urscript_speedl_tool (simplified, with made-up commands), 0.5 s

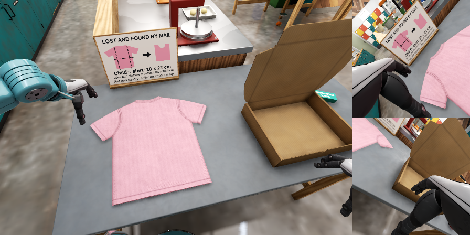R 403 464 137, 0 100 0, 0 0 100, 96, tips 15 -12 123, 21 106 124, 4 106 125. L -293 433 383, 0 100 -1, 0 -1 -100, 96, tips 15 12 123, 21 -106 124, 4 -106 125. Base. Head 0 52. Camera 609, 0 79 62, 100 0 0

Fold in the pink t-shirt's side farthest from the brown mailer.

right: speedl(in_tool([0.000, 0.003, 0.092, 0.06, 0.00, 0.00]), a=5)
right: rq_move(0)
right: set_thumb([0.000, 0.000, 0.000])
right: set_index([0.000, 0.000, 0.000])
right: set_middle([0.000, 0.000, 0.000])
left: speedl(in_tool([0.000, -0.001, 0.075, 0.01, 0.00, 0.00]), a=5)
left: rq_move(0)
left: set_thumb([0.000, 0.000, 0.000])
left: set_index([0.000, 0.000, 0.000])
left: set_middle([0.000, 0.000, 0.000])
set_base([0.000, 0.000, 0.000])
set_head([0.00, 0.00])
